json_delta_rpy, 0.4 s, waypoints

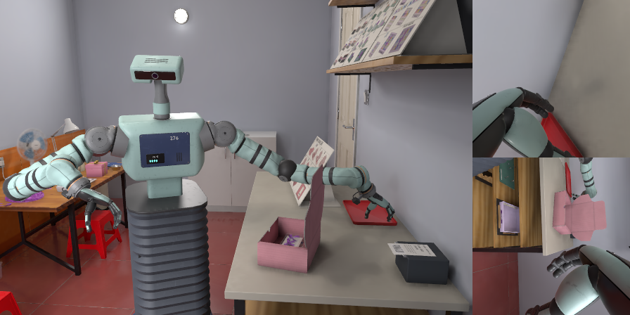R 463 -225 174, 54 2 -84, -3 100 0, 56, tips 13 5 105, 18 73 105, 4 74 105. L 377 768 44, -34 16 -93, -51 -86 4, 68, tips 13 1 105, 18 -79 105, 3 -80 106. Base. Camera 1534 -150 573, -94 28 -20, 29 96 -2

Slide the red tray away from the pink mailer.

{"right": {"position": {"x": 0.6, "y": 0.1, "z": -0.3}, "rotation": {"roll": 0.1, "pitch": 0.0, "yaw": 0.0}, "grip": 0.70, "thumb": {"thumb_x": 0.1, "thumb_y": -0.5, "thumb_z": -0.1}, "index": {"index_x": 0.0, "index_y": 0.2, "index_z": 0.0}, "middle": {"middle_x": 0.0, "middle_y": 0.2, "middle_z": 0.0}}, "left": {"position": {"x": -19.8, "y": 7.0, "z": -22.9}, "rotation": {"roll": 1.7, "pitch": 0.8, "yaw": -0.7}, "grip": 0.73, "thumb": {"thumb_x": 0.1, "thumb_y": -7.3, "thumb_z": 0.0}, "index": {"index_x": 0.0, "index_y": 6.3, "index_z": 0.0}, "middle": {"middle_x": 0.0, "middle_y": 3.9, "middle_z": -1.0}}}
